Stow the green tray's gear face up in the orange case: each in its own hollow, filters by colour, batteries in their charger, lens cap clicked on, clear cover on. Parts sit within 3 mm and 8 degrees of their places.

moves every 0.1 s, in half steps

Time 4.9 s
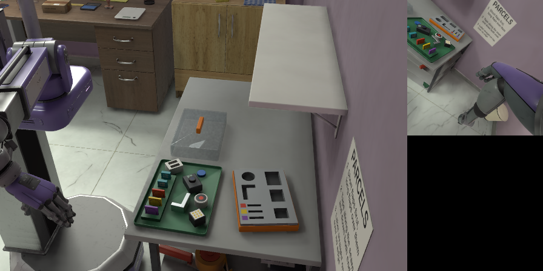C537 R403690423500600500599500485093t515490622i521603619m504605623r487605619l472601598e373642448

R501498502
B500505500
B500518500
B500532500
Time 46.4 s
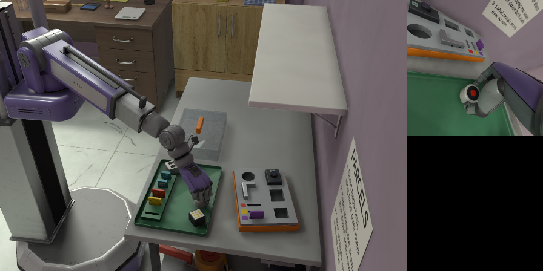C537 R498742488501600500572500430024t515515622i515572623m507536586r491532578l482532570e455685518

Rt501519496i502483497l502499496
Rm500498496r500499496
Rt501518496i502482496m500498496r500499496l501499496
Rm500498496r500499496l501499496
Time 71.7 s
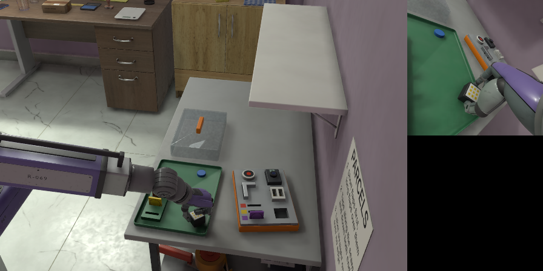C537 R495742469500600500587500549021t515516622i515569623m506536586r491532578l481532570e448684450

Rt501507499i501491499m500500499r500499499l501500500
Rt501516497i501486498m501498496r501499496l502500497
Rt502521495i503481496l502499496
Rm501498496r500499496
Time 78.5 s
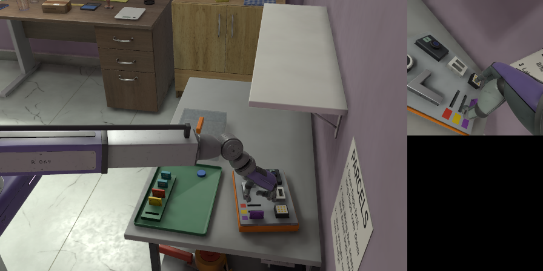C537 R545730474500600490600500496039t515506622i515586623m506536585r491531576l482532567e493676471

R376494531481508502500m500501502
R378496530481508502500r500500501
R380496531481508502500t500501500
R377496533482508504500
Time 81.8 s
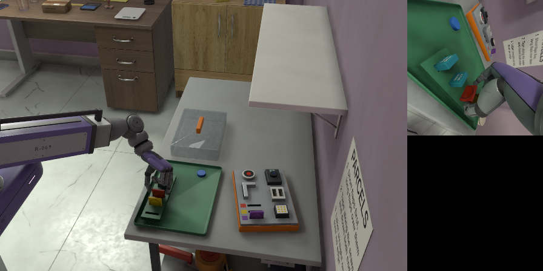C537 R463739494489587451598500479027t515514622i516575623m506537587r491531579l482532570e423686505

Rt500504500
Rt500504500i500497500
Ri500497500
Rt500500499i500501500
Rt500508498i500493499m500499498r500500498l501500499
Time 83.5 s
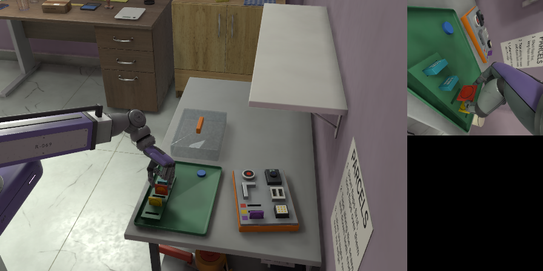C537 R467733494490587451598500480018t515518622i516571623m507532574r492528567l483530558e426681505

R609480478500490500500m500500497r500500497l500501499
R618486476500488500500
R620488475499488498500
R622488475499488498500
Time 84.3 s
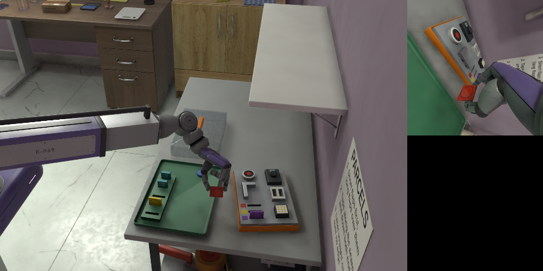C537 R514728485496587450600501494018t515518622i516571623m507533570r492529565l483531557e465677497

R618490476499488498500
R610494478501490497500
R594500480501492497500
R568510485
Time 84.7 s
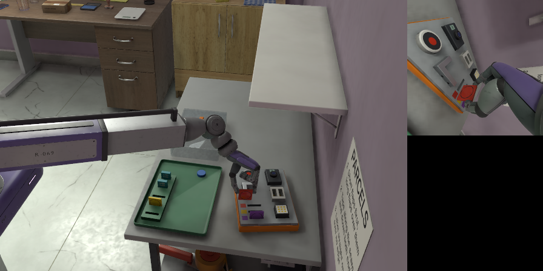C537 R535727480500587450600500500018t515518622i516571623m507533570r492529565l483531557e484677493

R540522491
R516522497
R504512498
hold
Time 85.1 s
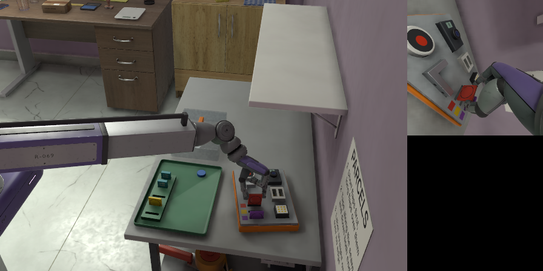C537 R541731479500587450600500501018t515518622i516571623m507533570r492529565l483531557e490681492

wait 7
R497496499
hold
hold
R497498499
hold
hold
hold
R497502497503500497500
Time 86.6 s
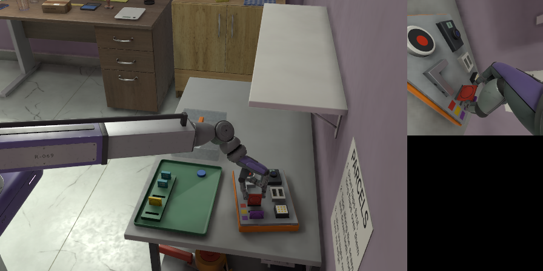C537 R541731479501587450600500501018t515518622i516571623m507533570r492529565l483531557e489681492

R497504497
R497508497
R499510498
R499512498
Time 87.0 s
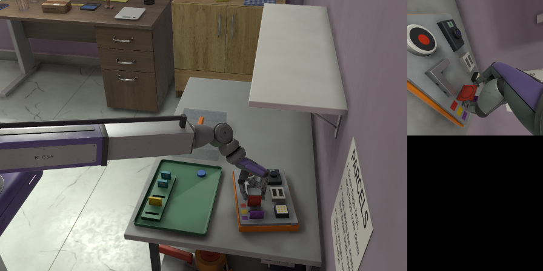C537 R541732479502587451600498501018t515518622i516571623m507533570r492529565l483531557e489682491

R499512498t503520495i502479495r500500498
R497514499
R497516497t506519496
R497518497
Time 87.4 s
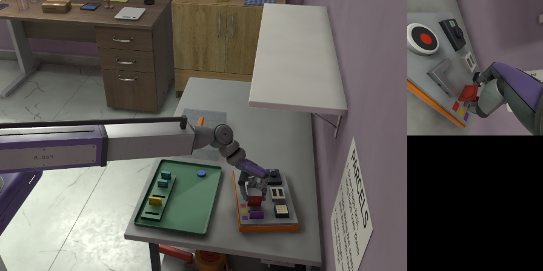C537 R541734479502587451600498501017t512521621i515573623m507533570r492529564l483531557e489684492

R499498498t508516497
hold
hold
R498502496
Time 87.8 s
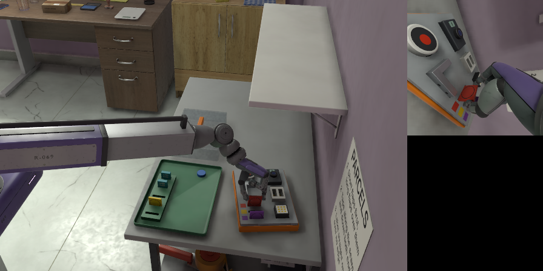C537 R541733480502587451600499501017t513520621i515572623m507533570r492529564l483531557e489683492

hold
hold
R497494497501500497500
R497488497
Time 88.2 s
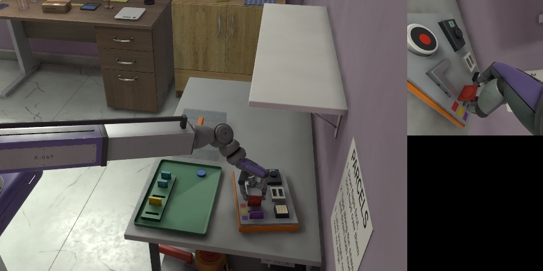C537 R541733479502587451600498501018t515519621i515572623m507533570r492529564l483531557e489683491

R498488496
Rt502520496
hold
Rt499520495
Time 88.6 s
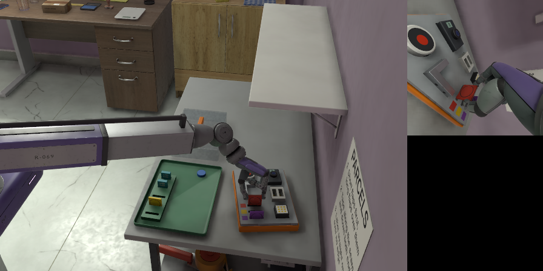C537 R541732479503587451600498501018t519518622i515571623m507533570r492529564l483531557e488682491

hold
hold
hold
R499496498499498503500
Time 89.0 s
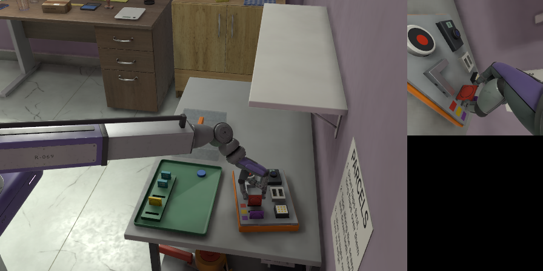C537 R541732479503587451600498501018t517519622i515571623m507533570r492529564l483531557e488682491

R499496498498494510500
R500498496496492511500
R499504498
R499508498499498503500t499520495
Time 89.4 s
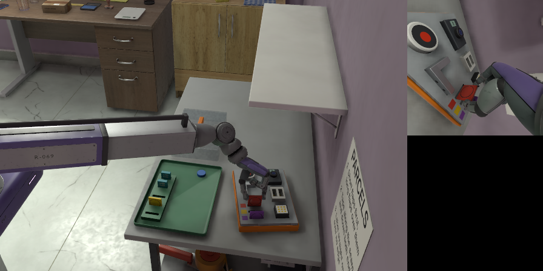C537 R541732479500586449600503505018t517519622i515571623m507533570r492529564l483531557e490681491

R497510499
R499510498
R497510499
R497510499
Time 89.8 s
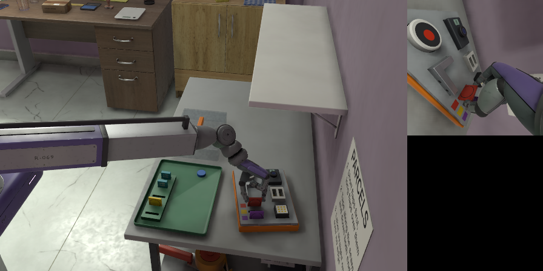C537 R541734479499586449600504505018t516519622i515571623m507533570r492529564l483531557e490683491

R497510499
R497510499
R497506499
hold
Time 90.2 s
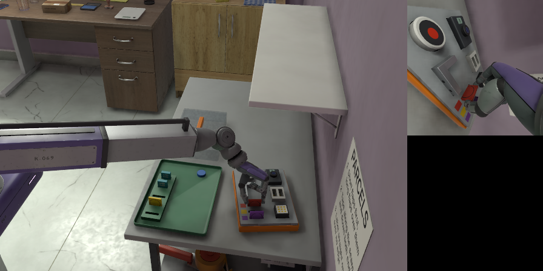C537 R541736479500586449600504505018t515519622i515571623m507533570r492529564l483531557e490685491

R498502496
hold
hold
R499498498t500513498i502486498r500500499
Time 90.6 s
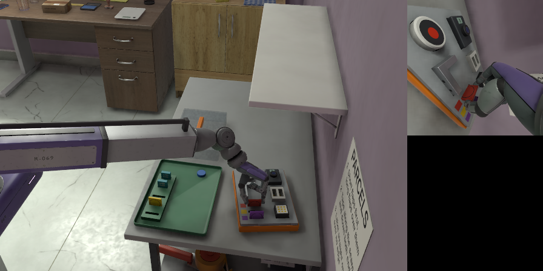C537 R541736479500586449600503505018t515519622i515571623m507533570r492529564l483531557e490685491

R499496498t500503500i501497500r500500499
Rt500499500i500501500r499500500
Rr499500500
Rt500499500i500501500r500500499
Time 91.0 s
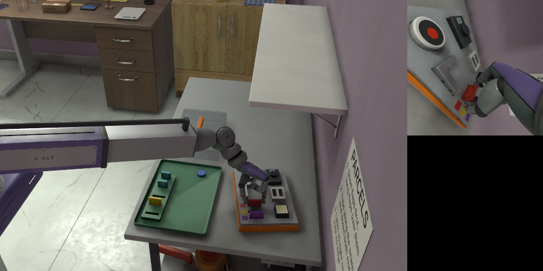C537 R541736479500586449600504505021t515517622i515573623m507533570r492529565l483531557e490685491

Rr500500499
Rt500497500i500503500
R499494498t500494499i500508500m500500505r500500503l500500505
R499478498t500492500i500512500m500501505
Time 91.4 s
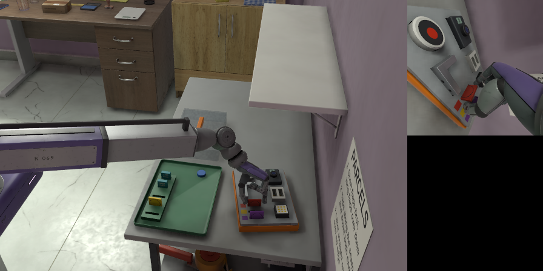C537 R541736479499586449600504505027t516513622i515578623m507533572r492529566l483531559e490685491

R495460498t499495500m499502511r499501509l500501510
R477448502497502499500r499501506l500501506
R453448503495506498500m499503508
R422462506490508498500m500501503r500501503l500501502
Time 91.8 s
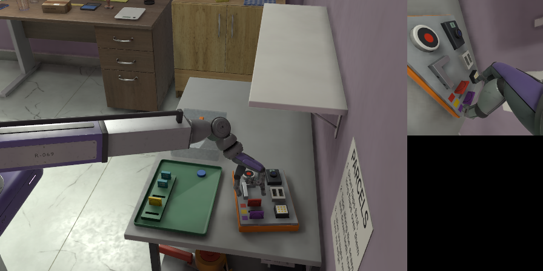C537 R535727479499585448600503503036t515509622i515586623m506535582r492530573l482531565e487678492

R398480508490510498500m500501503r500501503l500501502
R386496509489510500500m500501503r500501503l500501502
R382502510489512500500r500501503l500501504
R384504510489512500500m500501502l500500504
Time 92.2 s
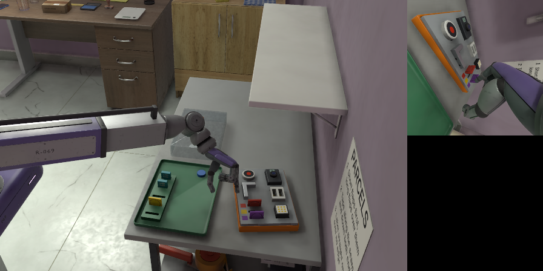C537 R513726481496581442600502496037t515509622i515586623m506536585r492531577l482533569e468677496

R384504510489512500500m500500502
R381504509487512501500
R382506510487512501500
R382506510489512500500
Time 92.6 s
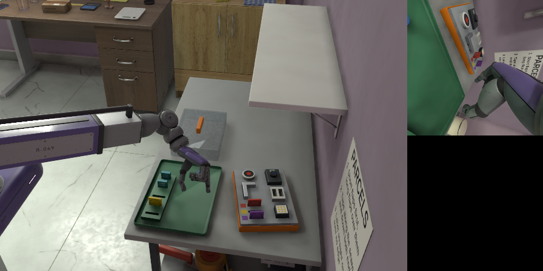C537 R493726483492577437599501489037t515509622i515586623m506536587r492531578l482532571e448679501

R384506510489512500500
R386506509488512503500
R390506509488510503500
R407512506493508503500
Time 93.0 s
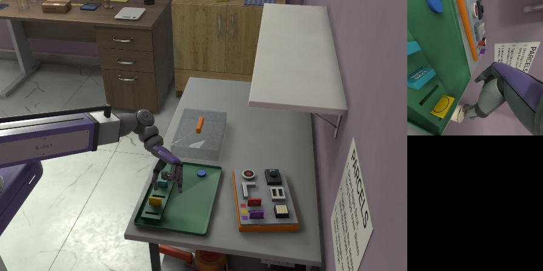C537 R471727485488572432598500482037t515509622i515586623m506536587r492531578l482532571e431682505

R424518505496506502500
R453524503
R477526502
R493518499
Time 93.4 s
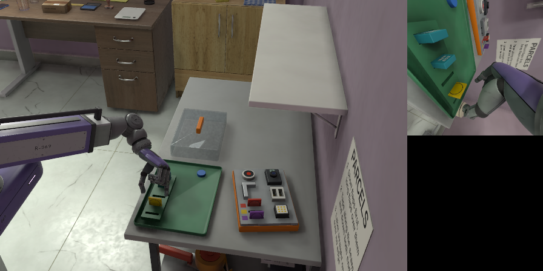C537 R460732485486571431598500480037t515509622i515586623m506536587r492531578l482532571e422686506

hold
hold
hold
hold
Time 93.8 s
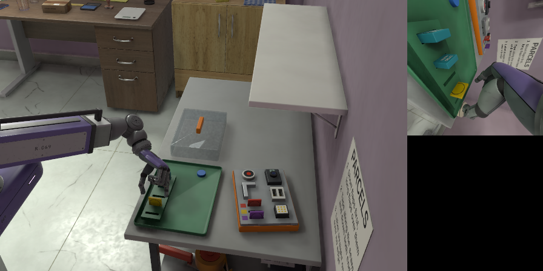C537 R460733485486571431598500480037t515509622i515586623m506536587r492531578l482532571e422687507

hold
R502500499
hold
hold
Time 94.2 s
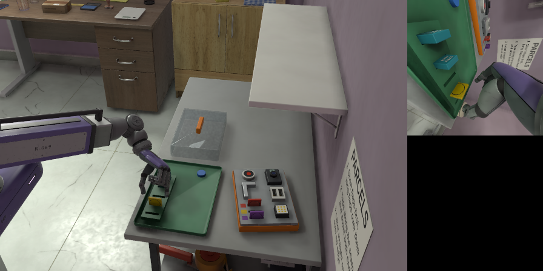C537 R461733485486571431598500480037t515509622i515586623m506536587r492531578l482532571e422687507

hold
hold
R499514498t500501500i500498500
R501528497t500504500i500494500
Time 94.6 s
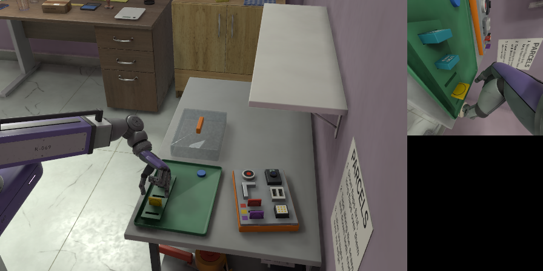C537 R461735485486571431598500480036t515509622i515585623m506536587r492531578l482532571e422687507

R501534497i500495500
R499528498500502500500i500494500
R499516498t500502500i500493500
hold
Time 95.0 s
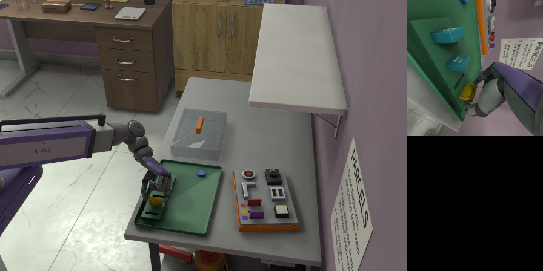C537 R461740485485571431598500479028t515513622i515577623m506536587r492531578l482532571e423692507

Rt501502500i500494500
Rt501503500
Rt500504500i500496500
Rt500504500
Rt500500499i500499500
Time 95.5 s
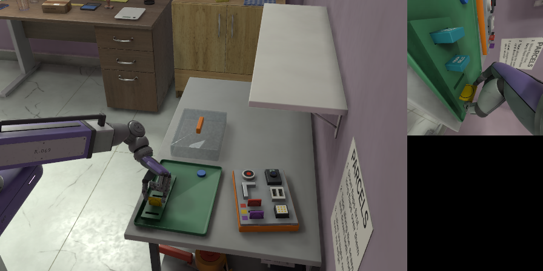C537 R461739485485571431598500479023t515516622i515572623m506536587r492531578l482532571e423692507

Rt501507498i501494499m500500499r500500498l501500499
Rt501515497i502485498m500498496r500499496l501499497
Rt501522495i502479495l502499496
Rm500498496r500499496l502499496
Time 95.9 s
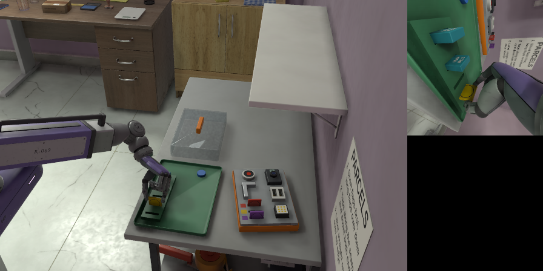C537 R461739485485571431598500479020t515518622i515570623m506535584r492531576l482531568e423692507

Rt502522495i503478495m500498496r500499496l502500496
Rm500498496r500499496l501499496
Ri503479495m500499496r500499496l501499496
Rm501499496r500499496l501499496
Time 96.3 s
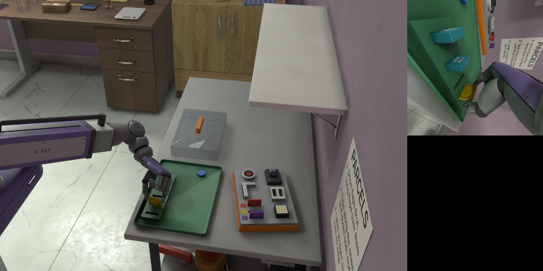C537 R461739485485571431598500479018t515518622i516570623m506533580r492529572l484530563e423692507

R499490498m501499496r500499496
R499472498m500499496r500499496l500500498
R515460495500498500500t501522494m500499496r500499496l500500498
R542462492500494500500
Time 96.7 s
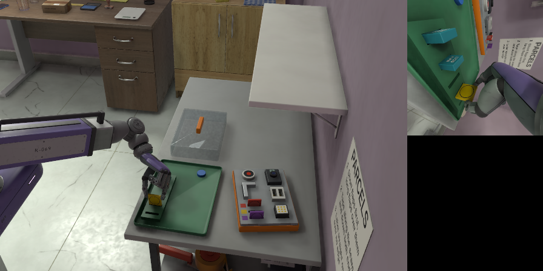C537 R461735485485571431598500479018t515518622i515570623m507532575r492528568l483530559e424689507

R573470487500492500500m500500497r500500496l500501499
R594480485500492500500
R606486482499490498500
R610490482499490498500m500501498r499501498l501501499
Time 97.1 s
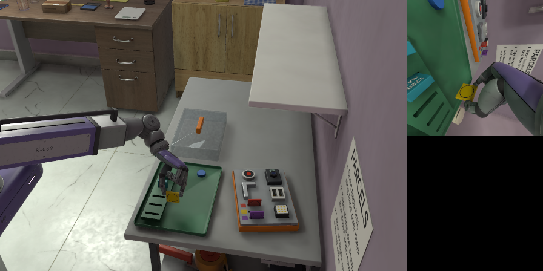C537 R478731483489571430599501484018t515518622i515570623m507532572r492528565l483531558e437685505

R610490482499488498500
R612490481500488500500
R614488480502488499500
R612490481501490497500
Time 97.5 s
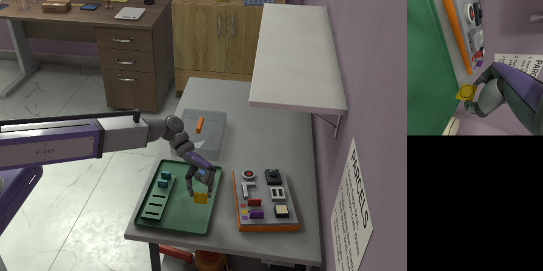C537 R498729480493570429600501491018t515518622i515570623m507533571r492529564l483531556e455684502

R612490481501488497500
R611490484499488498500
R608490483499488498500
R606492484499490498500
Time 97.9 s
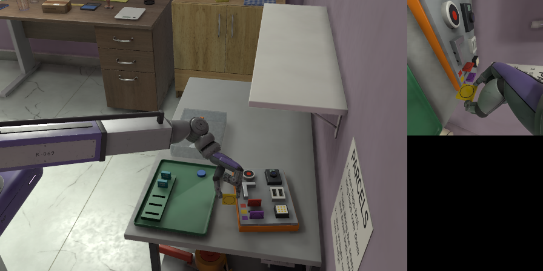C537 R523727476498570429600501498018t515518622i515570623m507533570r492529564l483531556e474684499

R596496484502492499500
R582504488502494499500
R559512489
R531522495
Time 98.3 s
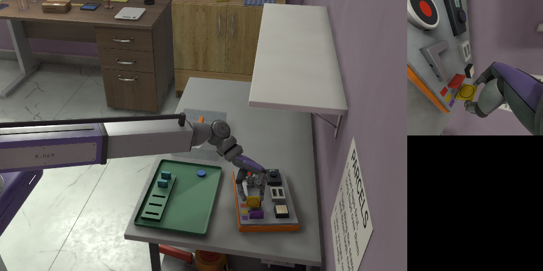C537 R540728474501571429600501502018t515518622i515570623m507533570r492529564l483531556e488684496

R511520495
hold
hold
hold
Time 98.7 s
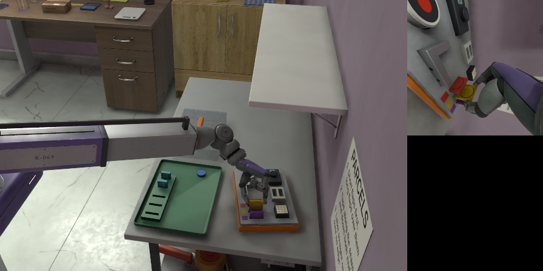C537 R541731473501571429600500502018t515518622i515570623m507533570r492529564l483531556e490687496

hold
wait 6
Rt500522495m500500499r500500498l500500501
hold
hold
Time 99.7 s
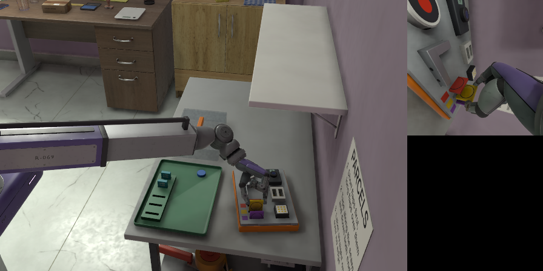C537 R541731473501571429600500503018t514518622i515570623m507533570r492529564l483531557e490687496

R497498499502498499500
R497500499
R497504497504500500500
R498508496
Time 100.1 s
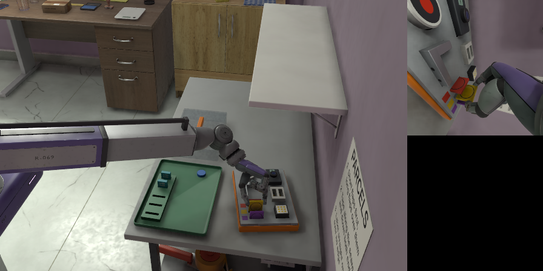C537 R541732473502572430600500503018t514518622i515570623m507533570r492529564l483531557e489687495

R499510498
R497510499
R497510499
R497512499t505522495
